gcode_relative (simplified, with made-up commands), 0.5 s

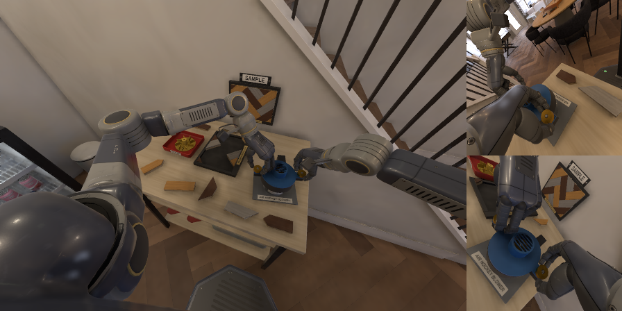R 500 -87 113, 0 -1 -100, 86 51 -1, 29, tips 14 25 124, 24 68 125, 6 69 126, -10 43 56, -22 42 51. L 468 64 114, 0 0 -100, 24 97 0, 29, tips 16 -24 124, 23 -68 125, 6 -68 126, -10 -42 57, -22 -42 51. Base. Head 20 47. Camera 108 27 557, 64 23 -73, 34 -94 0

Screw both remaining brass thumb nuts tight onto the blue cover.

T1 G91 G1 X0.3 Y-0.1 Z1.1 A0.2 B-0.2 C38.6 S30.5
T1 M100 (thumb) 1.1 -0.9 0.3
T1 M100 (index) 0.0 0.9 0.0
T1 M100 (middle) 0.0 1.3 0.3
T1 M100 (ring) 0.1 -1.2 5.5
T1 M100 (little) 0.7 -1.8 5.2
T2 G91 G1 X0.2 Y0.0 Z-0.4 A0.4 B0.0 C38.9 S31.2
T2 M100 (thumb) -0.8 1.1 0.0
T2 M100 (index) 0.5 -0.9 0.0
T2 M100 (ring) 0.1 0.2 3.2
T2 M100 (little) 0.4 2.1 5.9
